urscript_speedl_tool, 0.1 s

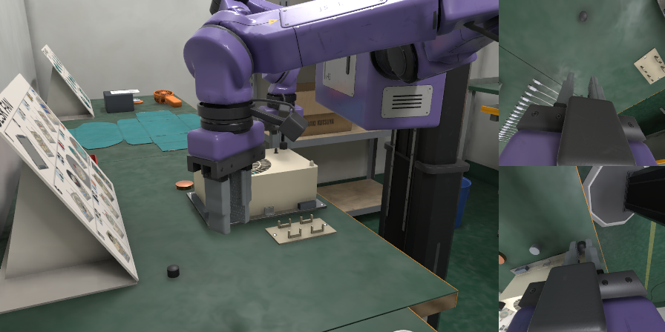R 70 314 975, -1 100 0, 98 1 20, 16. L -28 246 511, 0 100 0, 61 0 80, 29. Base. Camera 1163, 0 32 95, 100 1 0

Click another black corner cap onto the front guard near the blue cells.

speedl(in_tool([-0.077, 0.004, -0.207, 0.00, 0.00, 0.00]), a=5) # right
rq_move(255) # right
speedl(in_tool([0.000, 0.000, 0.000, 0.00, 0.00, 0.00]), a=5) # left
rq_move(175) # left
set_base([0.000, 0.000, 0.00])
